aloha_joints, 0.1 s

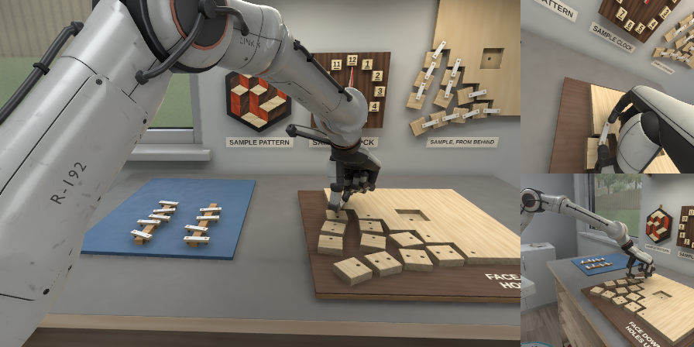R joints 56 36 78 0 34 -20, 517 -609 43, 1 2 -100, 63 -78 -1, 31, tips 21 31 160, 22 104 161, 9 64 90, -15 61 80, -31 59 73. Torso joints 524. Base. Camera -145 -185 389, 90 -28 -32, -30 -95 -1
[0.980, 0.632, 1.362, 0.001, 0.599, -0.347, 0.23, 0.021, 0.031, 0.160, 0.022, 0.104, 0.161, 0.009, 0.064, 0.090, -0.015, 0.061, 0.080, -0.031, 0.059, 0.073, 0.524, 0.000, 0.000, 0.000]

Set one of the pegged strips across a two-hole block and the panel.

[0.979, 0.618, 1.358, -0.030, 0.654, -0.345, 0.18, 0.023, 0.035, 0.156, 0.023, 0.099, 0.160, 0.009, 0.062, 0.101, -0.014, 0.057, 0.090, -0.030, 0.056, 0.082, 0.524, 0.000, 0.000, 0.000]
